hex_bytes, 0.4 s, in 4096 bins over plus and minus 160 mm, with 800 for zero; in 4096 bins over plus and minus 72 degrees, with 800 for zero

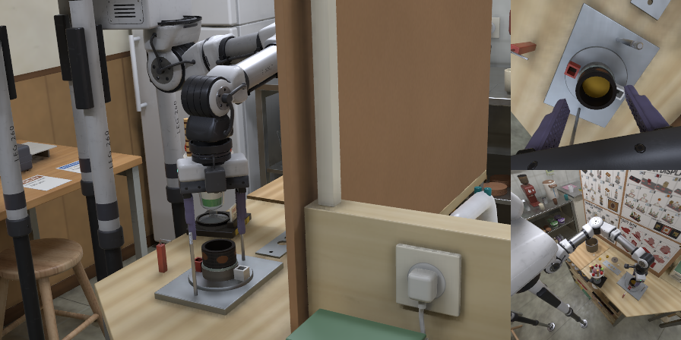R -91 450 1147, 0 100 -1, 99 1 17, 71. Base. Camera 551, -2 29 96, 100 6 0

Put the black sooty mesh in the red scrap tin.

7FD80395C7FB80D7FF5B6800800800
